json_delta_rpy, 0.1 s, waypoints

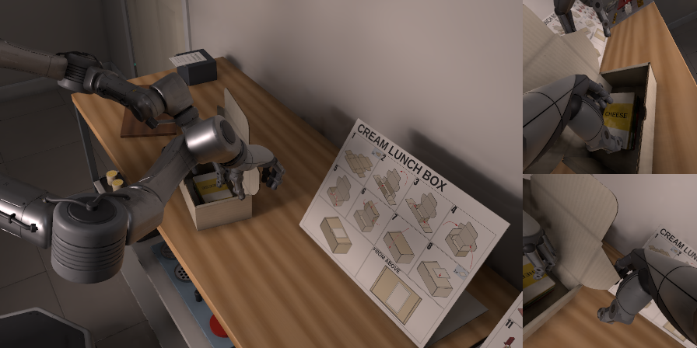R 725 -188 147, 4 9 -99, 95 32 7, 57, tips 13 14 134, 25 87 136, 6 87 136, -11 87 131. L 657 -12 68, 0 0 -100, -64 77 0, 68, tips 12 -10 134, 25 -93 135, 7 -94 135, -12 -94 131. Base. Camera 418 -1110 920, 26 75 -60, 94 -33 0

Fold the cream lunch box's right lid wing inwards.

{"right": {"position": {"x": -0.7, "y": 0.0, "z": -0.2}, "rotation": {"roll": -0.1, "pitch": 0.2, "yaw": 0.2}, "grip": 0.54, "thumb": {"thumb_x": 0.1, "thumb_y": 0.6, "thumb_z": 0.8}, "index": {"index_x": 0.0, "index_y": 0.1, "index_z": 0.0}, "ring": {"ring_x": 0.0, "ring_y": 0.1, "ring_z": 0.0}}, "left": {"position": {"x": 0.0, "y": 0.6, "z": -0.9}, "rotation": {"roll": -0.2, "pitch": -0.4, "yaw": 5.0}, "grip": 0.54, "thumb": {"thumb_x": 1.0, "thumb_y": -6.8, "thumb_z": 0.0}, "index": {"index_x": 0.0, "index_y": 6.4, "index_z": 0.0}, "middle": {"middle_x": 0.0, "middle_y": 7.1, "middle_z": 0.0}, "ring": {"ring_x": 0.0, "ring_y": 5.2, "ring_z": 0.0}}, "base": {"forward": 0.0, "left": -0.7, "turn_left": 0.0}}
